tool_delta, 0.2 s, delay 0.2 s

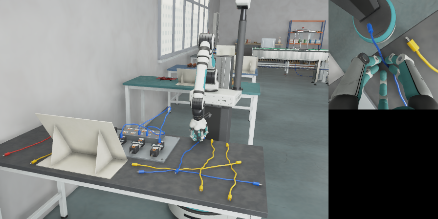R 219 653 1594, 10 95 31, -28 32 -90, 29, tips 0 -21 146, 19 -6 146, 14 19 146, -14 19 146, -19 -6 146. Base. Camera 1499, 0 29 96, 100 -1 0

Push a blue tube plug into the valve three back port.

R503466490495512502513t500492500i508498500m504505500r497505500l492498500 B500500500
